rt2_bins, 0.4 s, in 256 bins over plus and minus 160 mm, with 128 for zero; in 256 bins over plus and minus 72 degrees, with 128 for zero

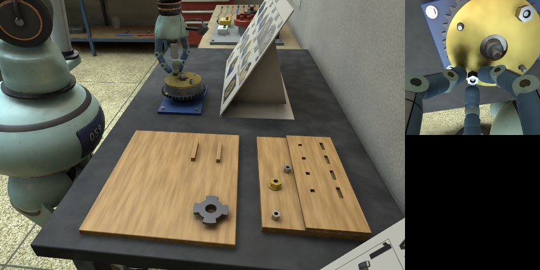R 268 153 947, -1 0 -100, -67 -74 1, 16, tips 0 -16 146, 13 8 147, -14 8 146. Base. Camera 443 -610 1246, -11 82 -57, 99 11 -3

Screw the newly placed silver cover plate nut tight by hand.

0 128 129 129 128 128 166 222 128 127 128 129 128 128 128 129 128 128 128 128
